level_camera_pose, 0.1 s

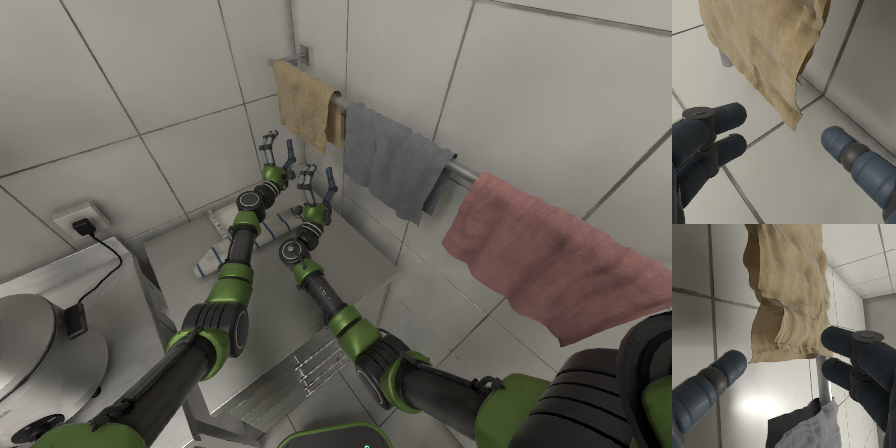R -43 457 599, 7 -76 64, -68 -50 -53, 49, tips 0 -34 146, 12 32 147, -12 32 147. L -168 454 750, 12 -62 78, 58 68 45, 49, tips 0 34 146, 12 -33 146, -12 -32 147. Base. Head -8 48. Camera 995, 0 75 67, 100 0 0
R489614400507424564432450447049t500500500i500500500m500500500 L458613438512438578558568545049t500500500i500500500m500500500 B500500500 E500500

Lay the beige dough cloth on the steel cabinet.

R489614400507424564432450447050 L458613438512439578558568545049 E499500
